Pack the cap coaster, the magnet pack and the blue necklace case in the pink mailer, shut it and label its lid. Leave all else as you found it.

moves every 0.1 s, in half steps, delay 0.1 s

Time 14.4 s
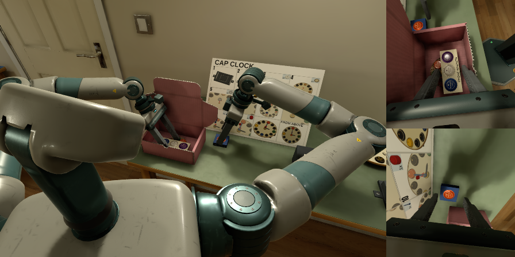C541 R521655410471595511465500406073e606611353 L473659405544588483464500407065e363588391

hold
hold
R498506499 L498482496
R497516501501498498500 L496462495e501476496
R497532501 L492428490
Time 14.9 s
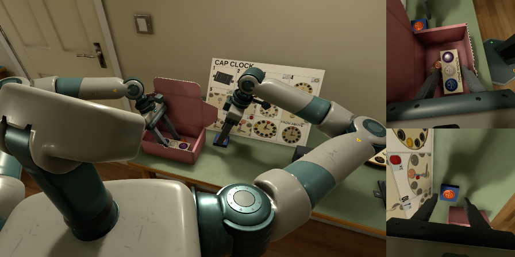C541 R521655410471595511465500406073e606611353 L473659406544588483464500407065e363588391

R497542501 L483406489
R498540499 L455400488
R498526499500500500477 L421412492
R498512499 L383434505e410480455
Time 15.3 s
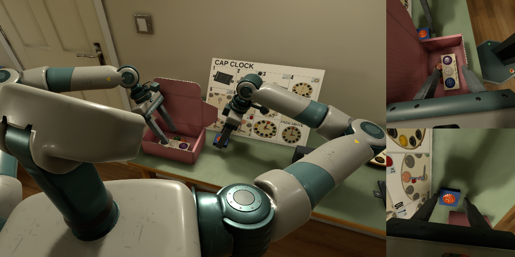C541 R521661411471595510466500406073e606614353 L471645404544588483464500407065e360580388

L362452517
L353468538
R498500499 L355478556
R498490499500500500494 L362484568
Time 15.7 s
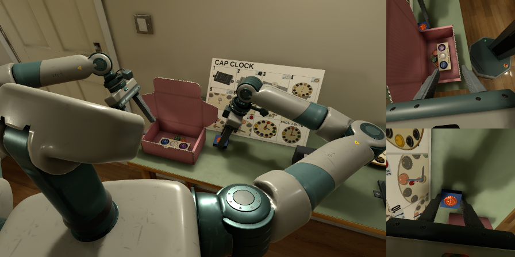C541 R521663410471595511466500406055e607614353 L449635407544588484464501407065e343578380

R498472499 L369486571499500502500e455516474
R498442499 L400490555e470506480
R498416496 L432490536
R498414496e492466516 L467496516e498500499
